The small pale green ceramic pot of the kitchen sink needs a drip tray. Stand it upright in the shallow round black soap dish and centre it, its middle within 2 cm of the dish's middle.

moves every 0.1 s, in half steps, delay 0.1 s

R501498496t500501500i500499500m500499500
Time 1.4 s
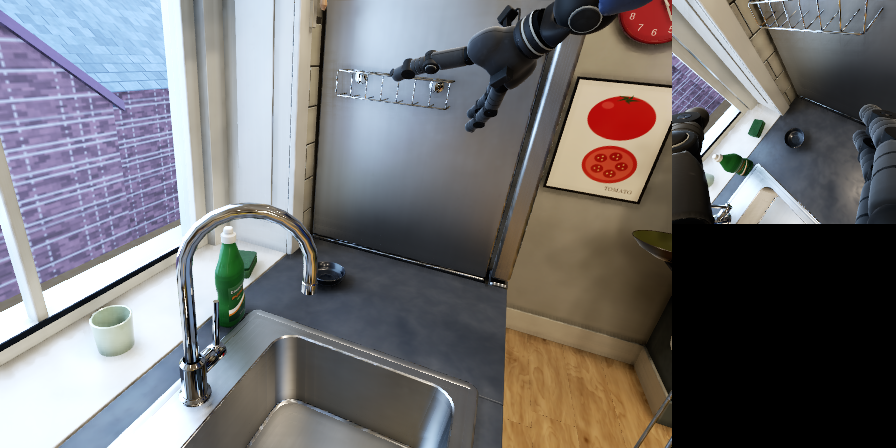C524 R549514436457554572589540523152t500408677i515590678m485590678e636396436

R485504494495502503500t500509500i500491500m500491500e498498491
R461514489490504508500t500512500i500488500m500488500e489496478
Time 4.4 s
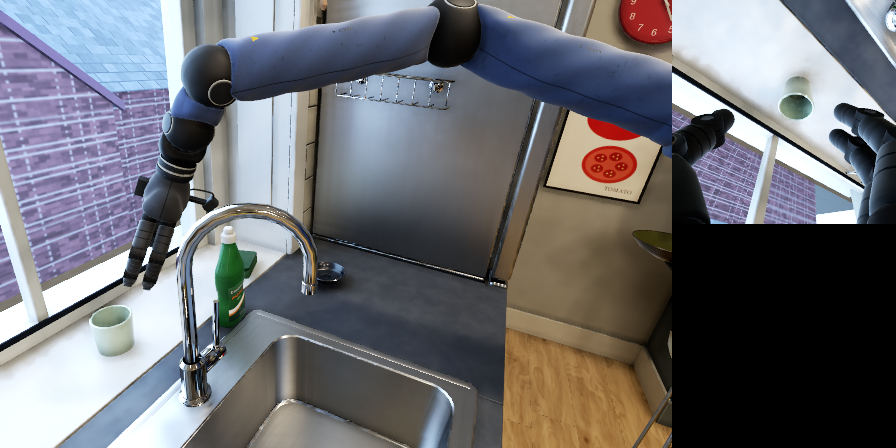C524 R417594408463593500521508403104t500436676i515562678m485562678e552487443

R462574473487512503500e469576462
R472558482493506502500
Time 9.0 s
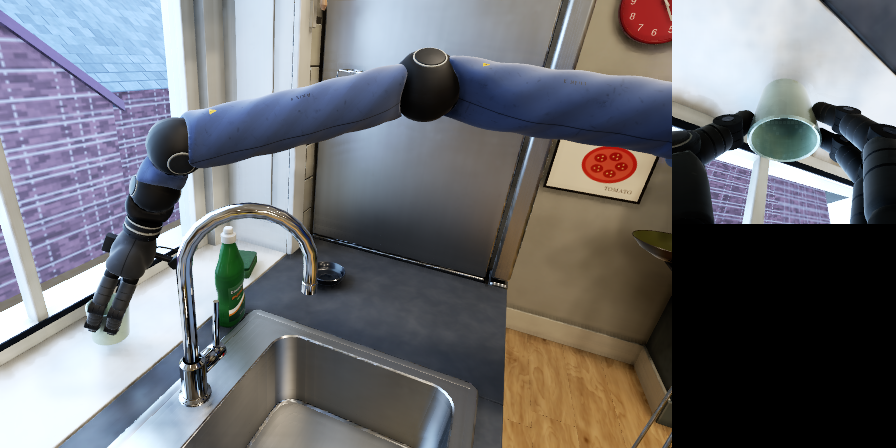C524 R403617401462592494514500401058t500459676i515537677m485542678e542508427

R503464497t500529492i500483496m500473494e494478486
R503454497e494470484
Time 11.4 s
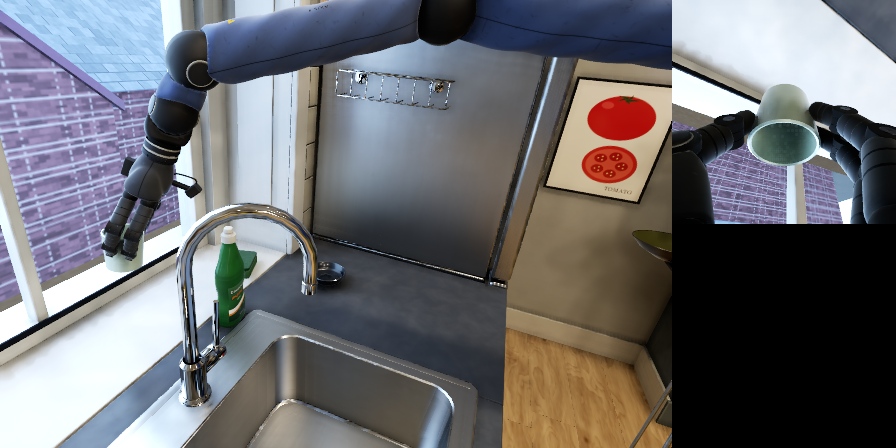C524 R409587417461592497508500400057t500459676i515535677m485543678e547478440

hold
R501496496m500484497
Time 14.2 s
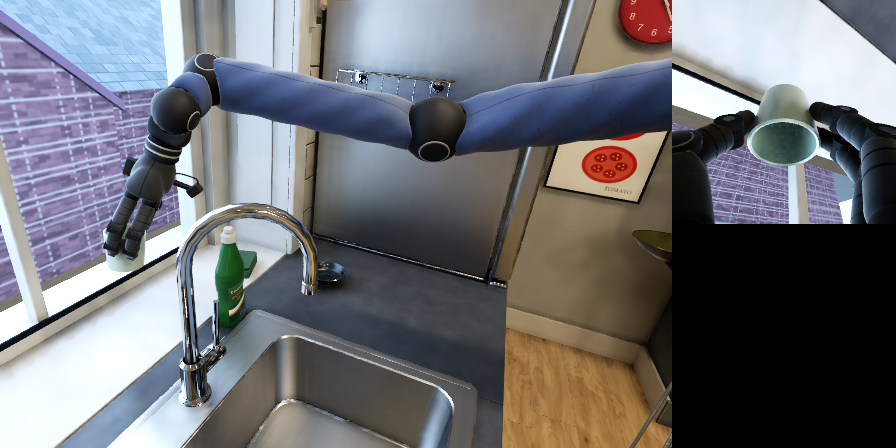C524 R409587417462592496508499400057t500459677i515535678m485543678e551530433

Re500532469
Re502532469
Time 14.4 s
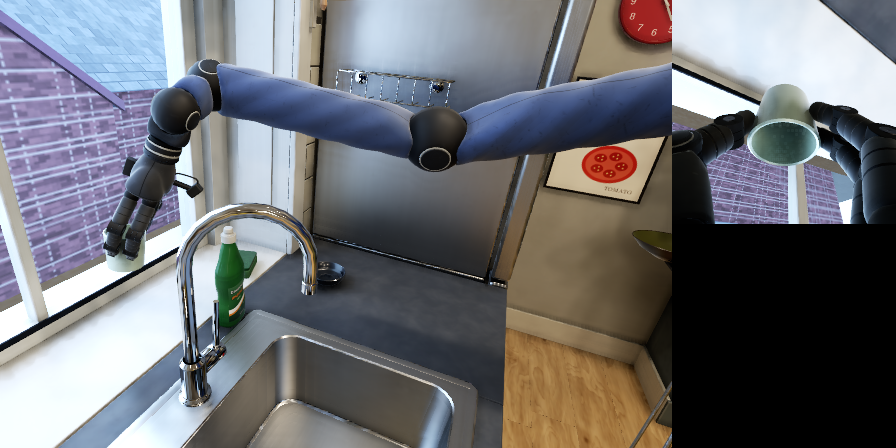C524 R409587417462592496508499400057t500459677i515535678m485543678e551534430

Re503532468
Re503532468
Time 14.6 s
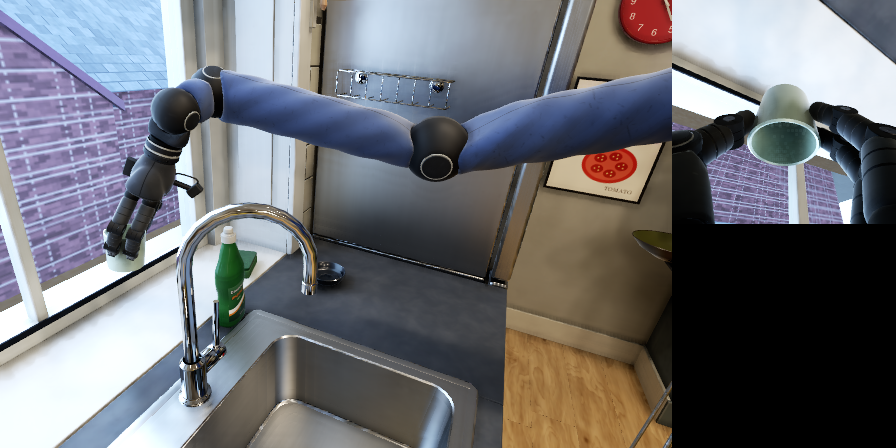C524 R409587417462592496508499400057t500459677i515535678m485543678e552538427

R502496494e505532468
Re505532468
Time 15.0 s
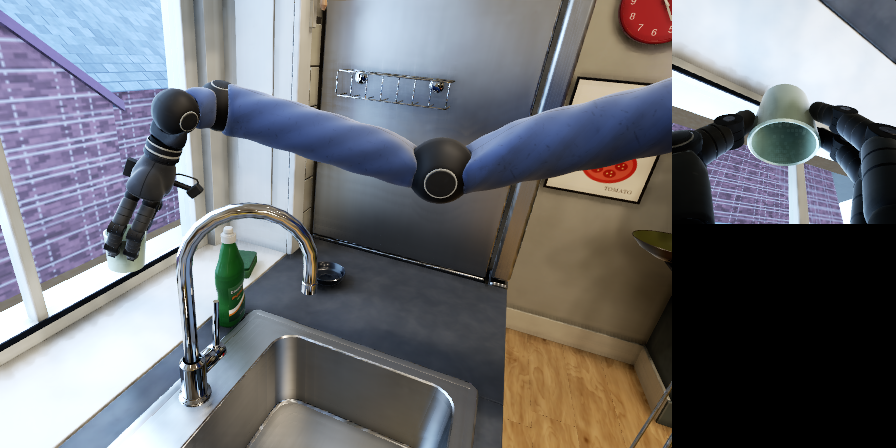C524 R409588417462592496508499400057t500459677i515535678m485543678e553545419

hold
hold
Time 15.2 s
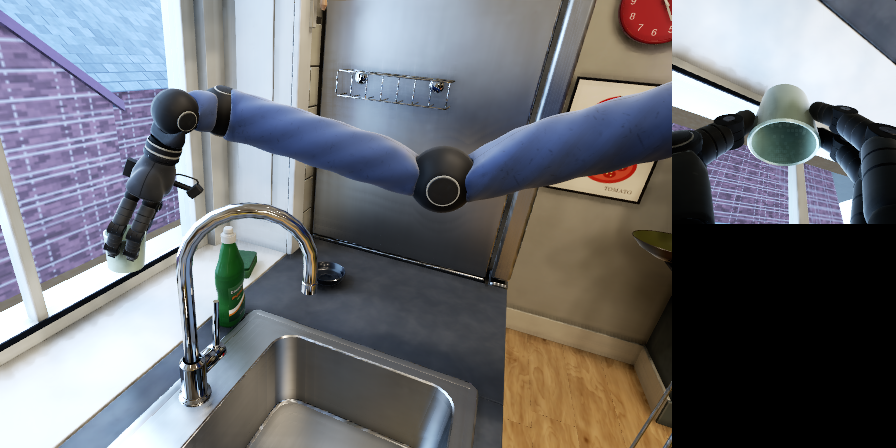C524 R409588417462592496507499400057t500459677i515535678m485543678e554548417

R503496497502500501500
hold
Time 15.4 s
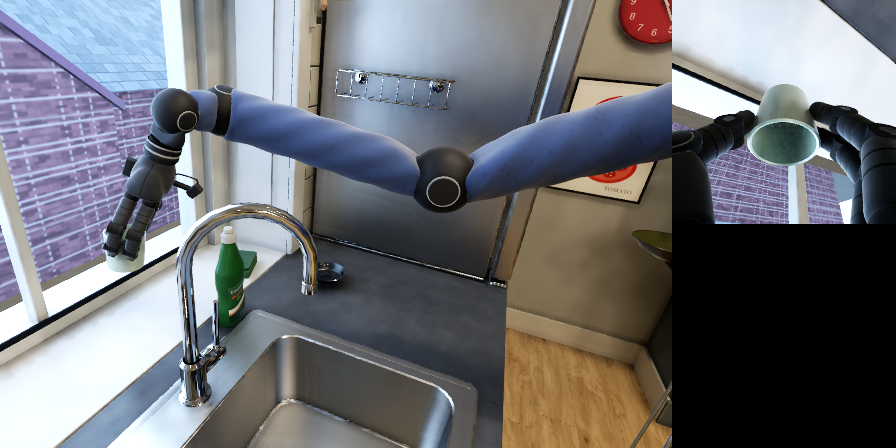C524 R409588417462592497507499400057t500459677i515535678m485543678e554548417

R507496504502502501500
R519494530500506500500
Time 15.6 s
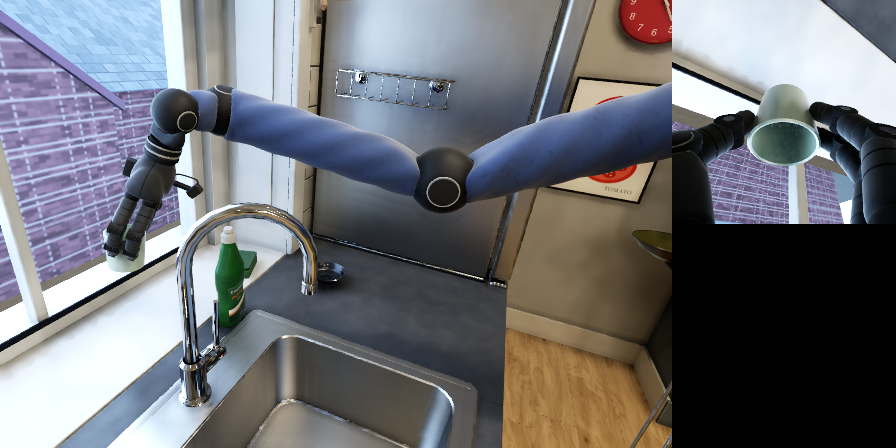C524 R409587417462592497507500400057t500459677i515535678m485543678e554548417

R533492561500508500500
R545490585500512500500
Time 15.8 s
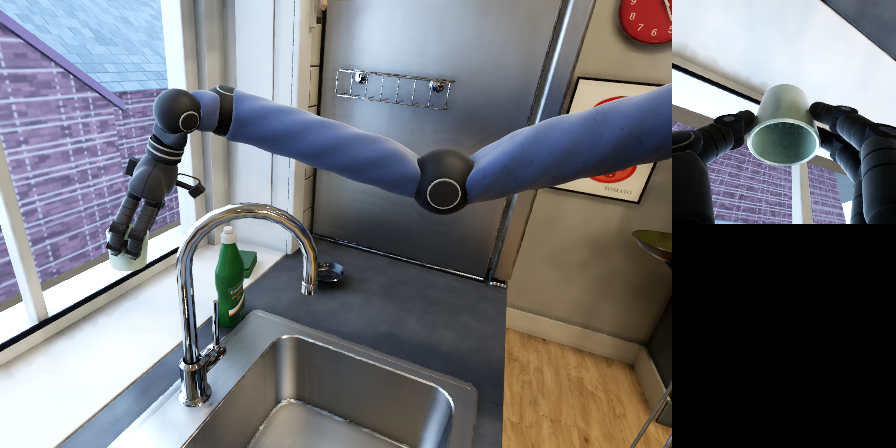C524 R410588420462592498505500400057t500459677i515535678m485543678e555549418

R553492593500514500500
R560494593500514500500e526530526
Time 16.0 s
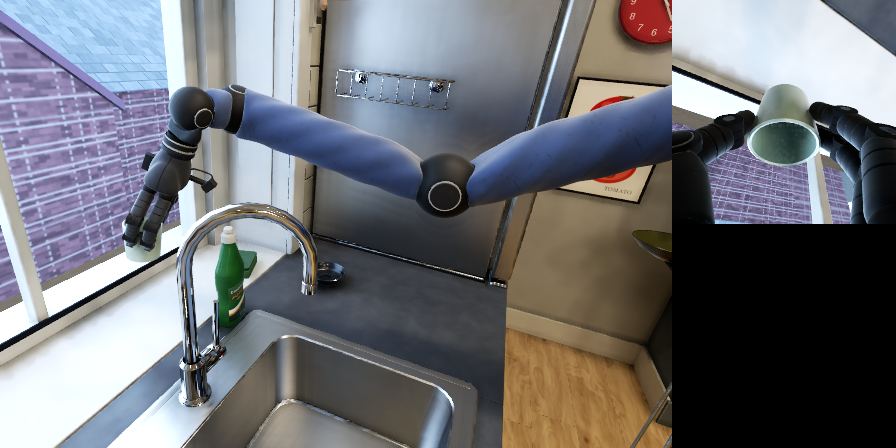C524 R414587429461592500501500400057t500459677i515535678m485543678e557552421

R565496588501514498500
R571498584501514498500e526542503
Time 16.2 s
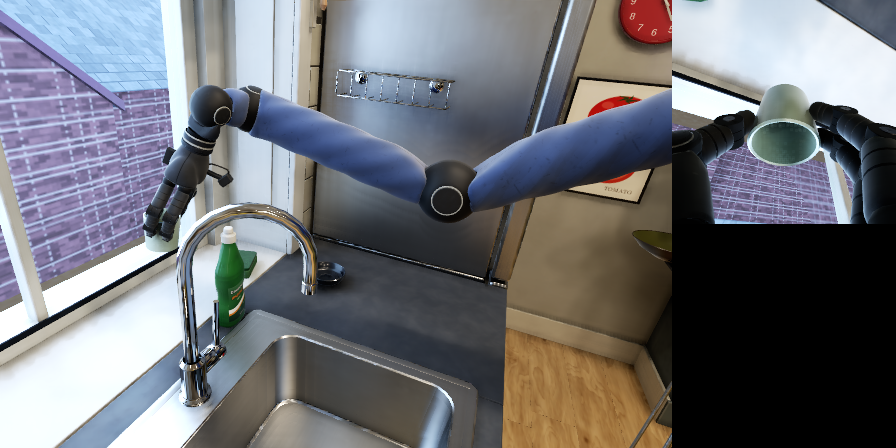C524 R420587439461592501497500400057t500459677i515535678m485543678e560556423

R574498578502514499500e528550487
R584502571502514499500e531558471
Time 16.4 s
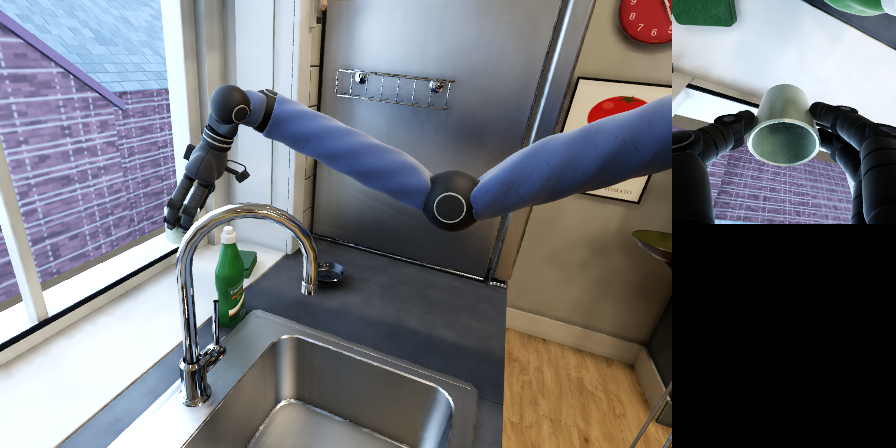C524 R427587449461592503492499400057t500459677i515535678m485543678e563561423

R590502564502514499500e532556467
R597506555502514499500e535558464
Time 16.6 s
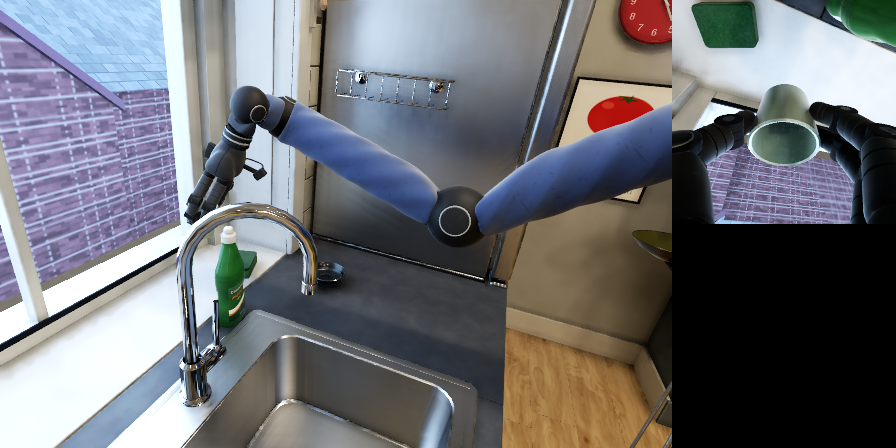C524 R435588457461592505487499401057t500459677i515535678m485543678e566568418

R601508548502516499500e537554462
R605510539502516499500e543558464
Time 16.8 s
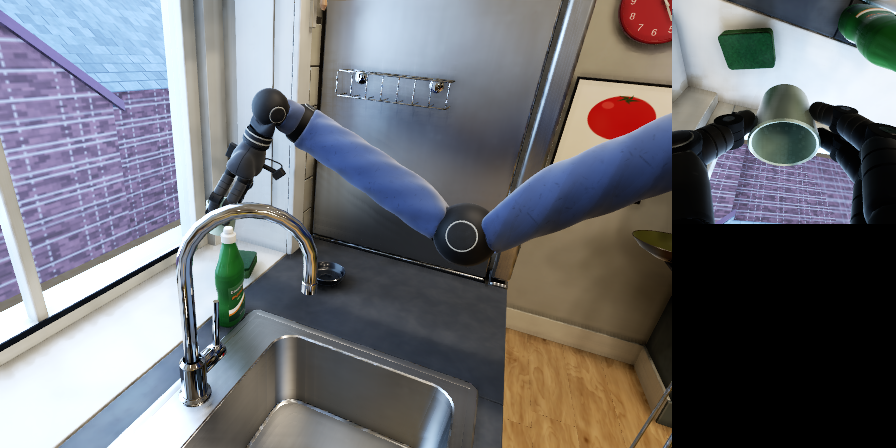C524 R445589464461592506482499402057t500459677i515535678m485543678e569574412

R606512531501516498500e545556465
R610516524501514496500e551558466
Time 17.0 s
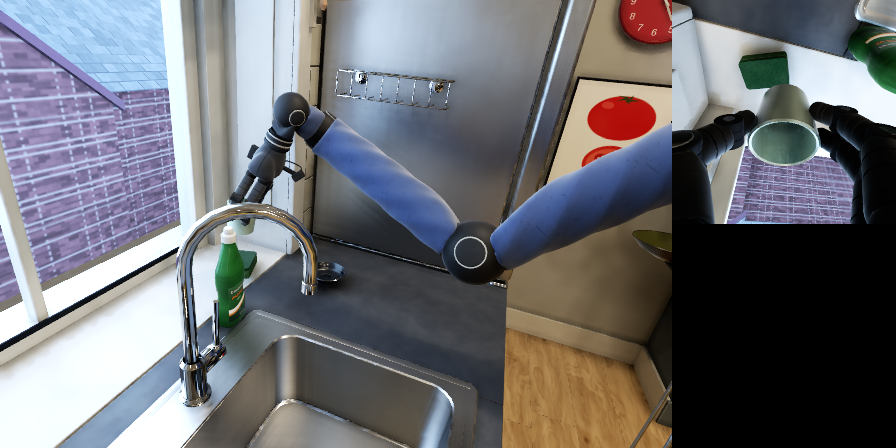C524 R456590469461592509476499403057t500459677i515535678m485543678e573580406

R610518515502514494500e561562473
R610522507502514492500e571566482
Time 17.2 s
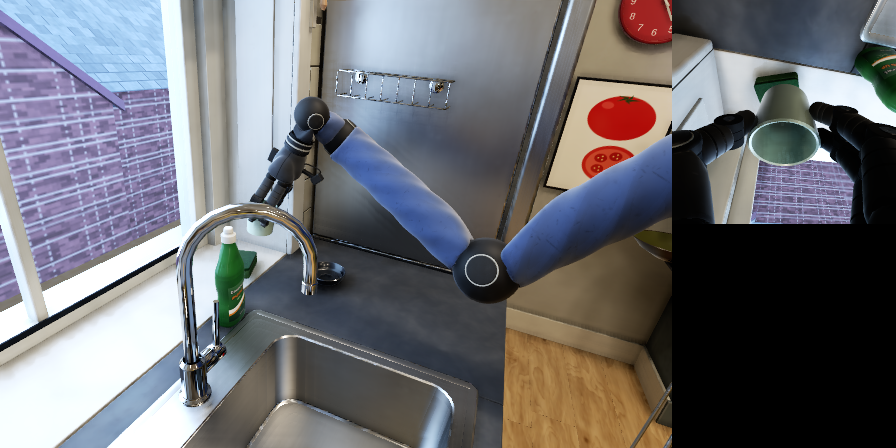C524 R467592472462592510471499404057t500459677i515535678m485543678e578586401

R610524501500514492500e579568491
R610528493498514491500e580564489
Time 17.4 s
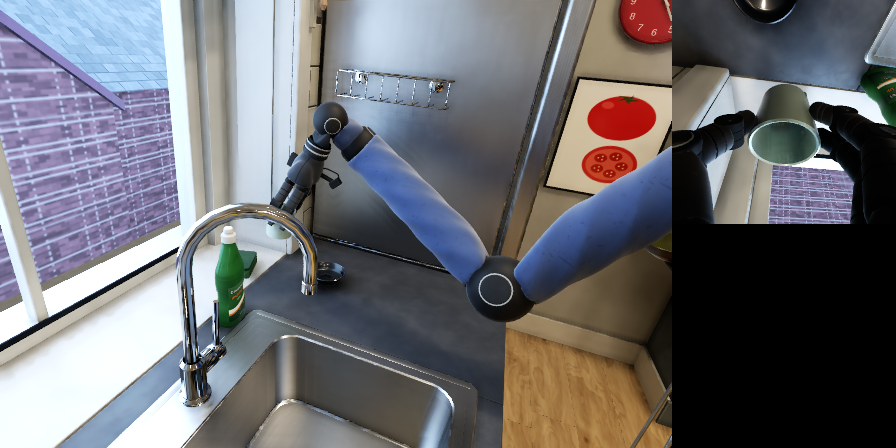C524 R479595474465593512467500406057t500459677i515535678m485543678e585593397

R605532489498514491500e581558491
R593540484498514493500
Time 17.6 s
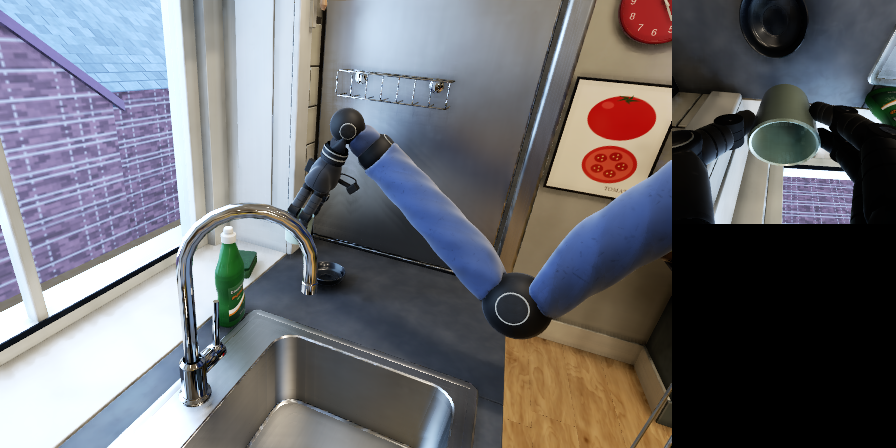C524 R490598474468594513462500408057t500459677i515535678m485543678e594600395

R577546484500512494500
R551550487500506494500
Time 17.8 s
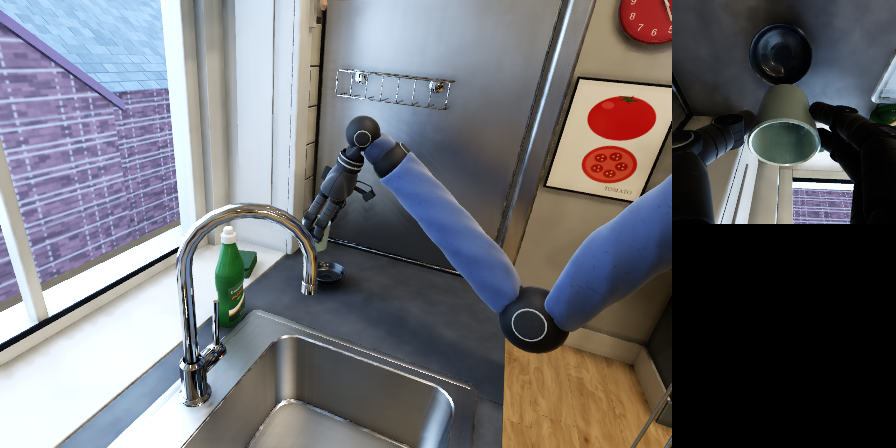C524 R500602473471595514457500410057t500459677i515535678m485543678e602605393

R527542491
R512524495499500498500
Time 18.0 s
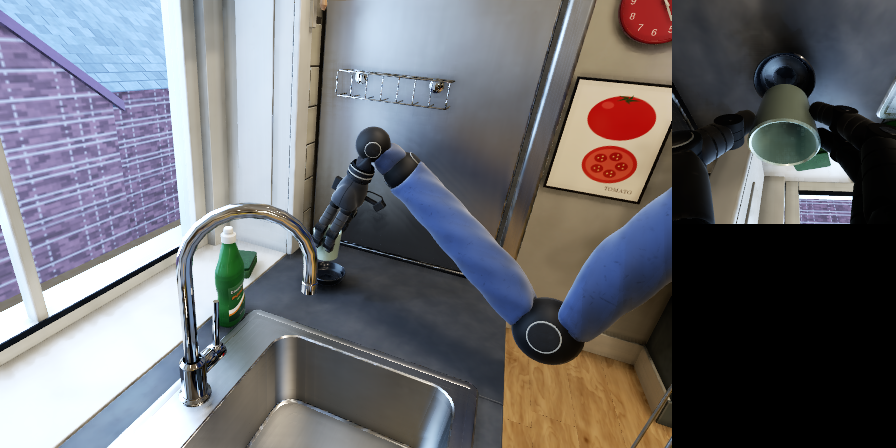C524 R506608472473595515455501411057t500459677i515535678m485543678e608609391

R503506497499500498500
hold
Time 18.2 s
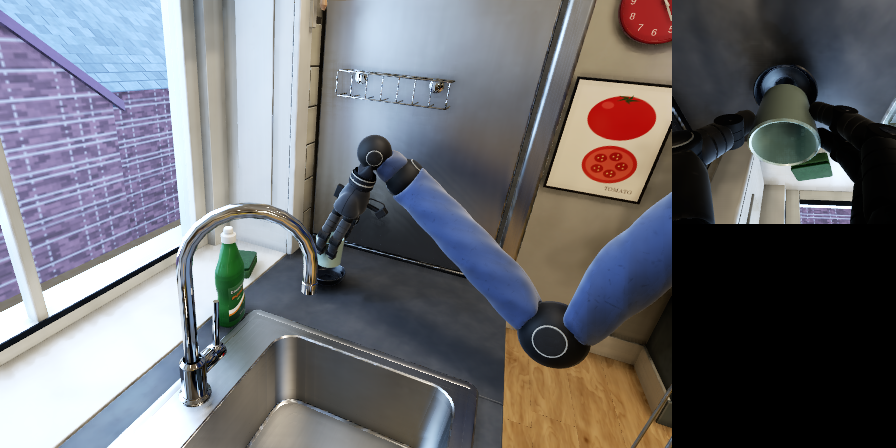C524 R508611472474595514455501411057t500459677i515535678m485543678e610610391

hold
hold
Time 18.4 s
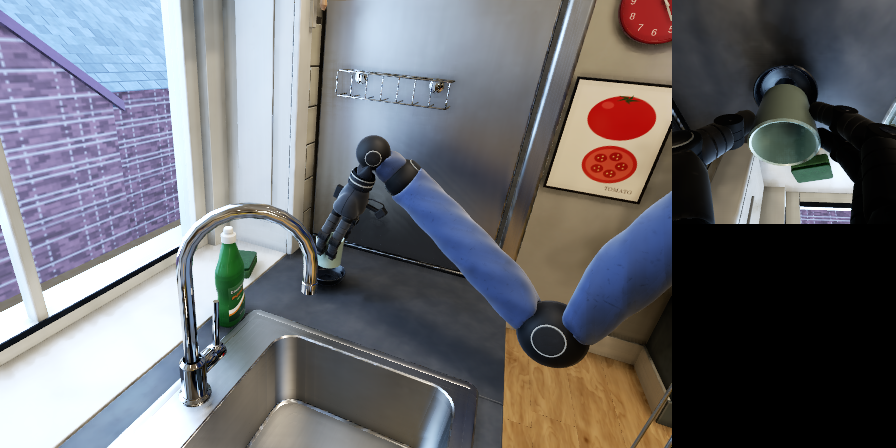C524 R507612472474596514455501411057t500459677i515535678m485543678e609610391

R501518496
R501538498499500502500
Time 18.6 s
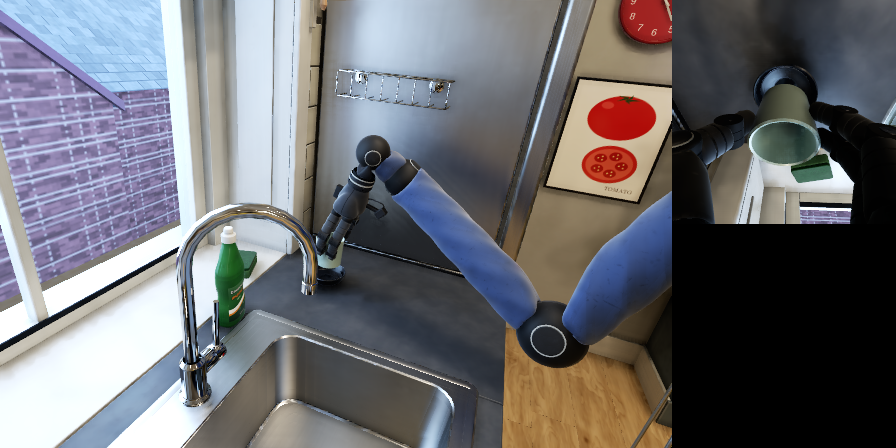C524 R508611472474596514455501411057t500459677i515535678m485543678e609610391

R501546498
R501536498
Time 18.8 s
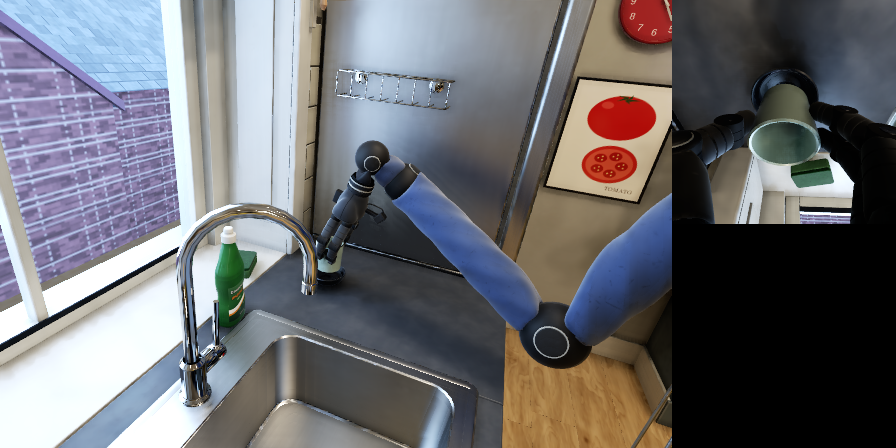C524 R507616472474596514455501411057t500459677i515535678m485543678e612611392

R501528496
R501518496
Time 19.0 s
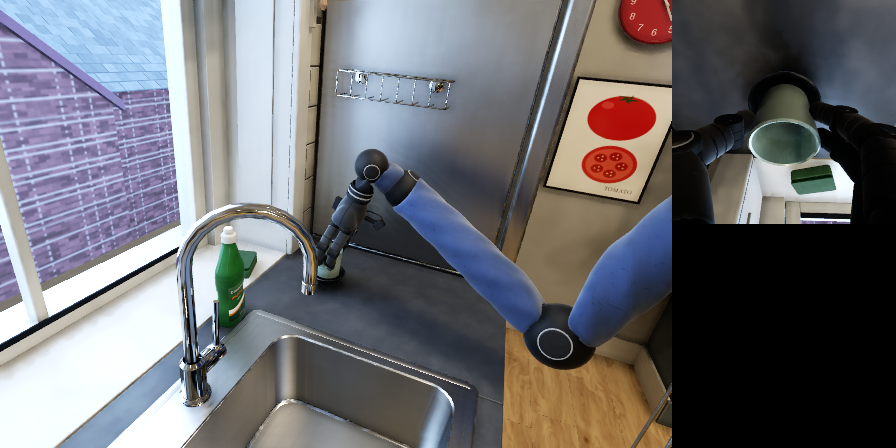C524 R507620472474596513455500411057t500459677i515535678m485543678e614612393

R501506496
hold
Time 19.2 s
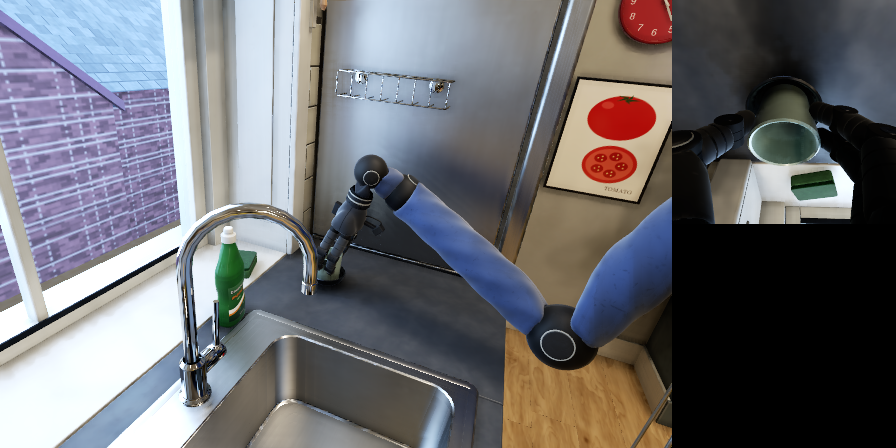C524 R507623472474596514455500411057t500459677i515535678m485543678e616613394

hold
hold
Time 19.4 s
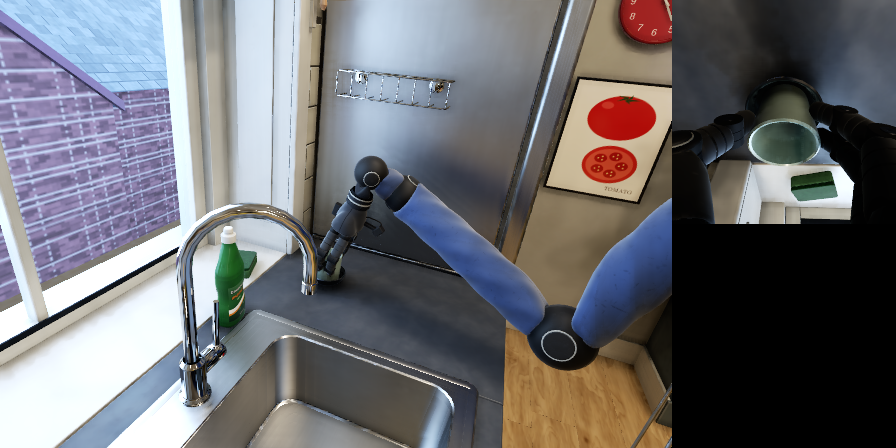C524 R507623472474596514455500411057t500459677i515535678m485543678e616613394

Rt500507499i500499500m500492499
R501496498t500500501i500500501m500499500
R501494498t500498500i500502500m500501500
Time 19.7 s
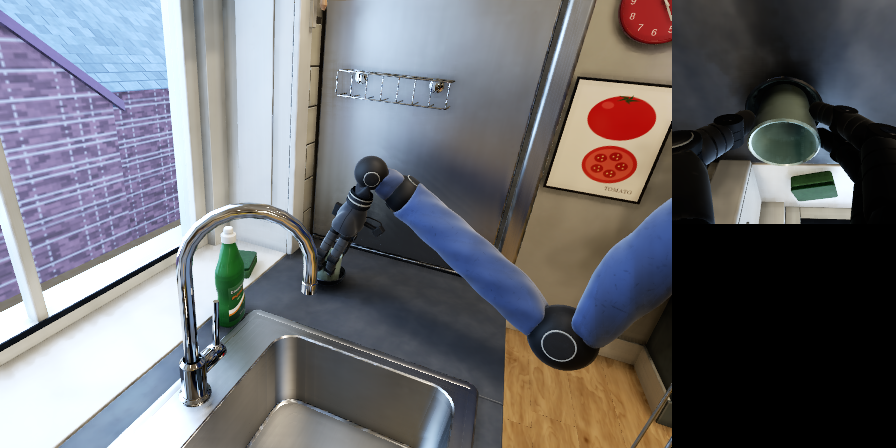C524 R507623472474596513455500411058t500459677i515535678m485543678e616613394

Rt500498500i500503500m500503500
R501490496t500497499i500504499m500504500
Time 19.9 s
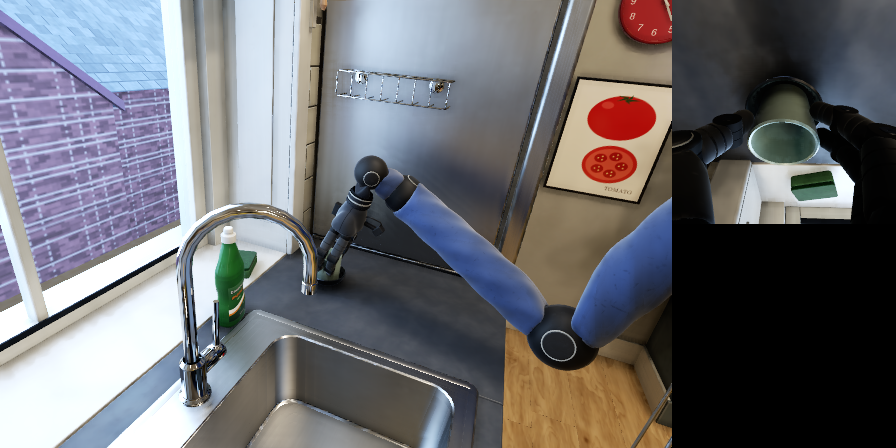C524 R507623472474596513455500411061t500457677i515536678m485544678e616613394

R501484496t500493500i500511500m500508500
R504470495501500502500t500485500i500519500m500515500
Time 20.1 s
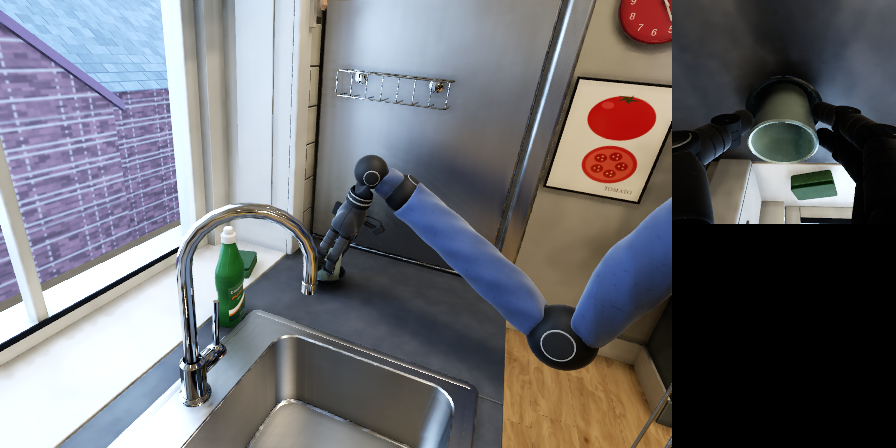C524 R507622472474596513455500411065t500455677i515539678m485546678e616613393

R508454494503500505500t500482500i500522501m500517500
R515432490504500507500i500516500m500510500
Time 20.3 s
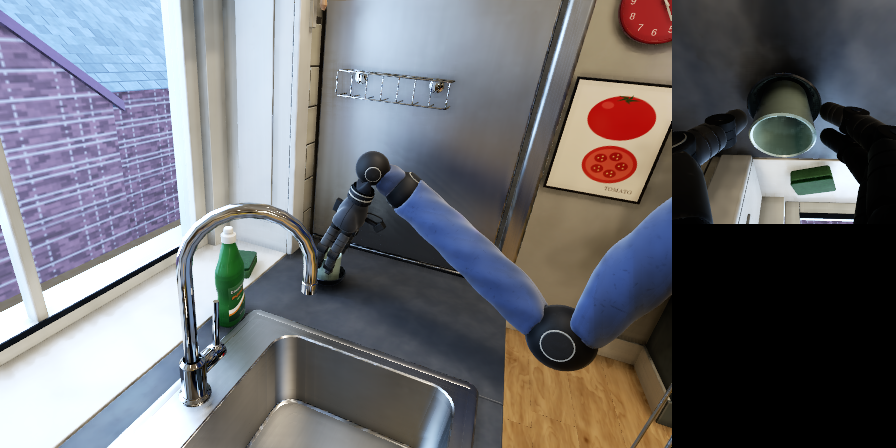C524 R508619472473595514455500411084t500446677i515551678m485555679e615613393

R520418487507500512500e500502485
R525410484508500515500e521512498
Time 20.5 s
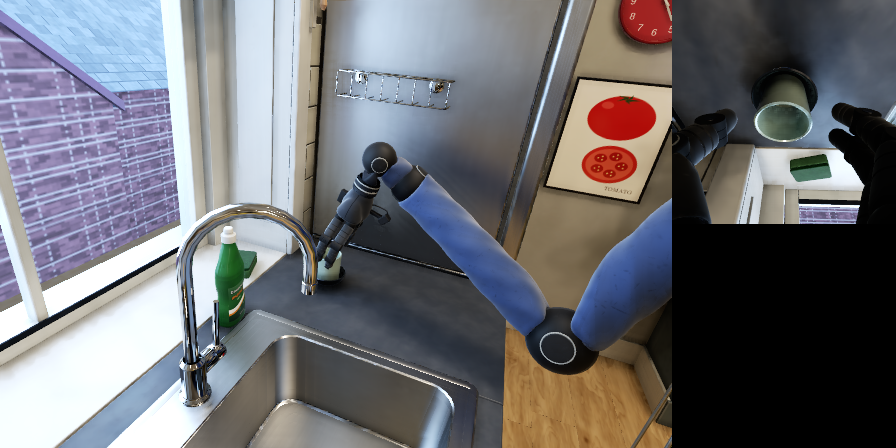C524 R509611471469594515455500411102t500437677i515561678m485562679e613612390

R529412483510500517500e533516507
R527422485510500517500e531514506
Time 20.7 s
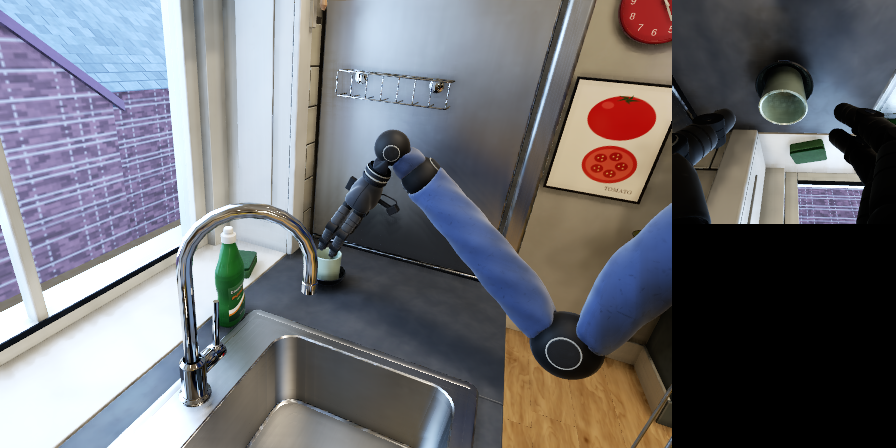C524 R512602469464591518455500411103t500436677i515562678m485562679e615613388

R522440487509500513500e529512508
R511464491504500507500e518506509
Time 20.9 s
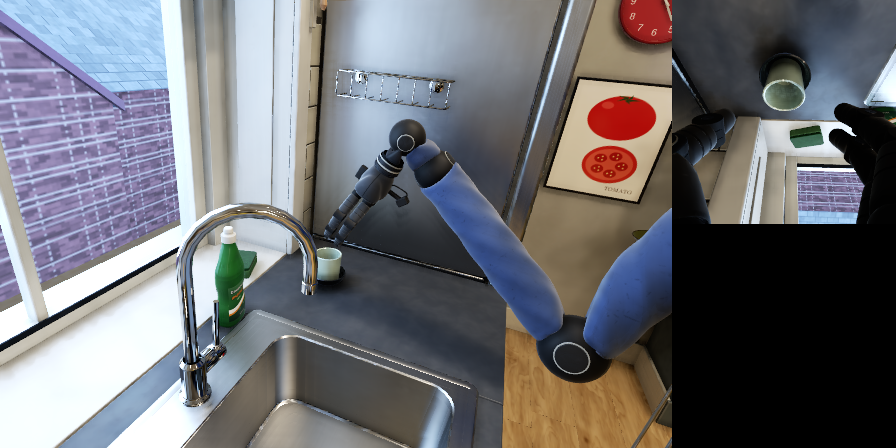C524 R514595468459588521455500411104t500436677i515562678m485562679e619615388

R504486495e507502506
Re501502502
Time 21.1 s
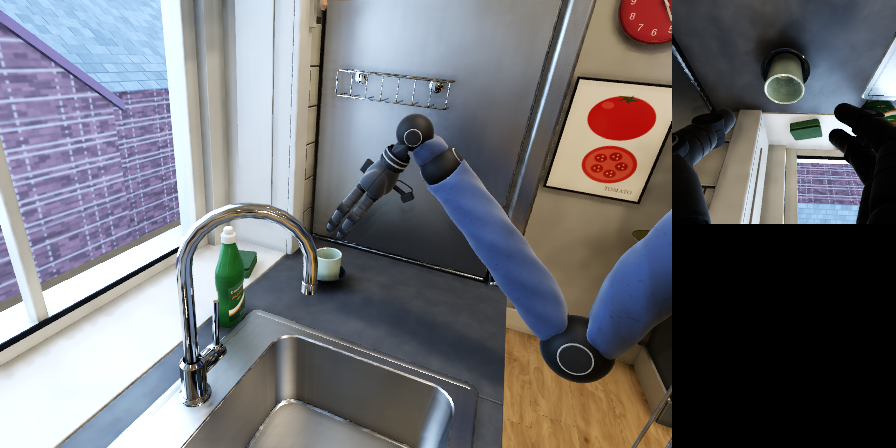C524 R515592467457587522455500411104t500436677i515562678m485562679e621616389

hold
hold
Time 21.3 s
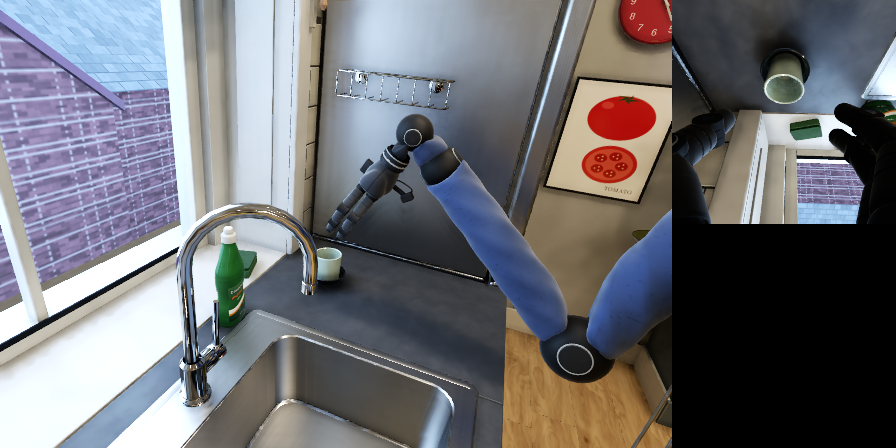C524 R515592468457587522455500411104t500436677i515562678m485562679e621616389

hold
hold
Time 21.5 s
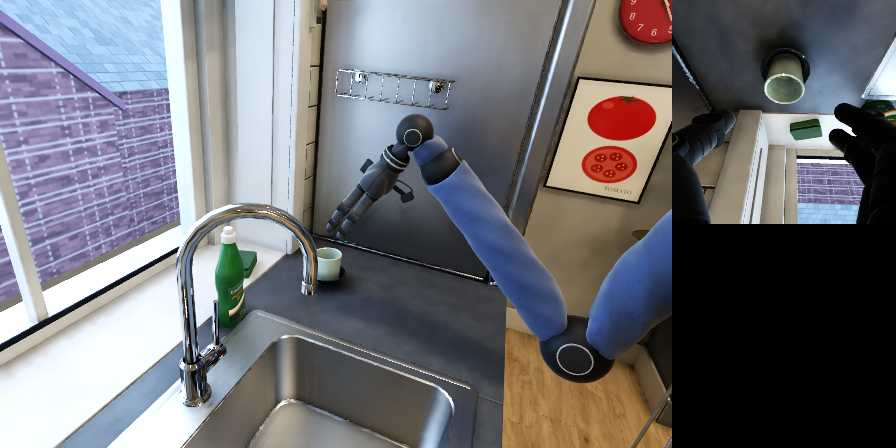C524 R515592468457587522455500411104t500436677i515562678m485562679e621616389

hold
hold
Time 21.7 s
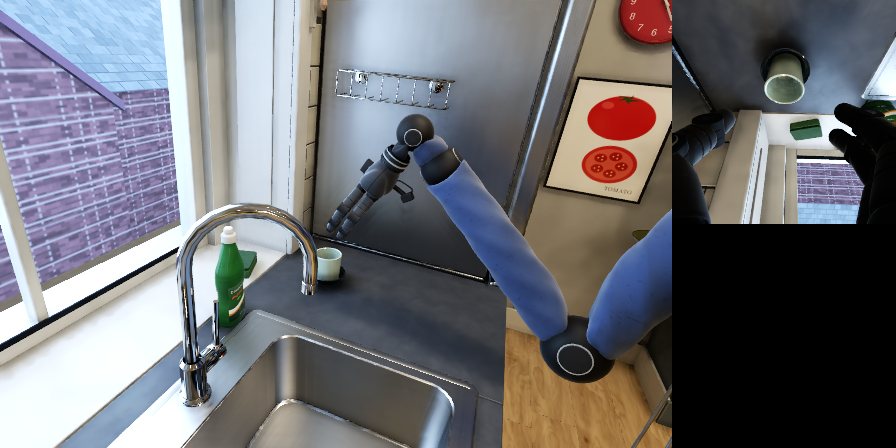C524 R515592468457587522455500411104t500436677i515562678m485562679e621616389

hold
hold
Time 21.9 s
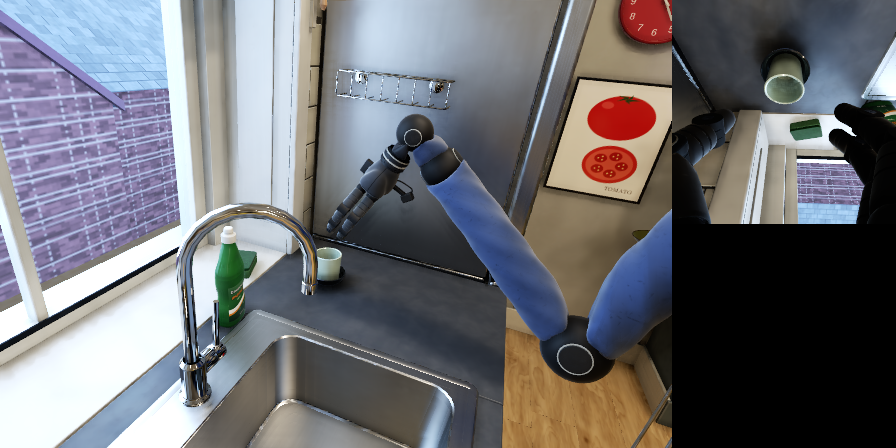C524 R515592468457587522455500411104t500436677i515562678m485562679e621616389

hold
hold
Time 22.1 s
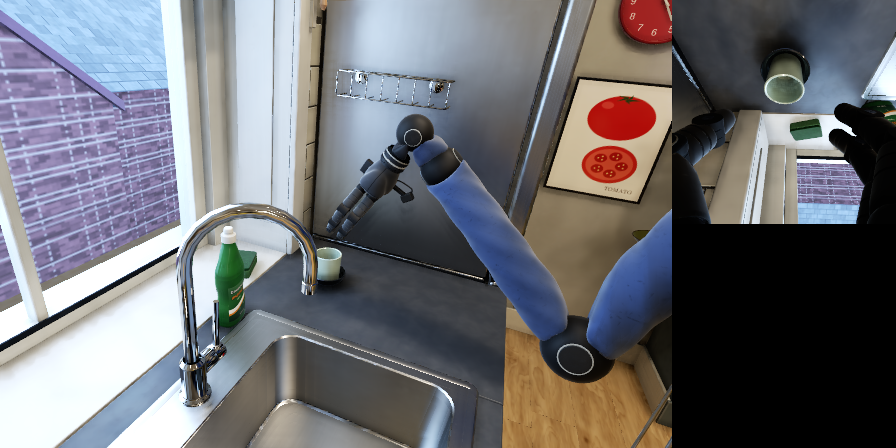C524 R515592468457587522455500411104t500436677i515562678m485562679e621616389

done
